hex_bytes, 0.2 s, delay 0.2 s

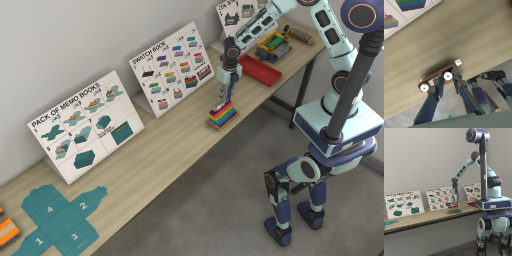R 150 1191 1212, -1 100 0, 84 1 55, 24. Base. Camera 1292, -1 76 65, 100 1 0

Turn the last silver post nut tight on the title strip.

80080080080A7F7D9AEA6800800800
